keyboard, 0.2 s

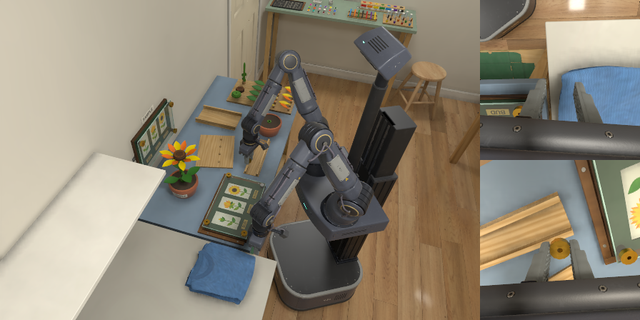R 71 1249 1204, 0 100 0, -56 0 -83, 24. L 101 1227 712, 0 100 0, -41 0 -91, 35. Base. Camera 1335, 2 72 69, 100 -2 0

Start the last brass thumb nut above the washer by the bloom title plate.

R> d17 r1 s30 q18 x24
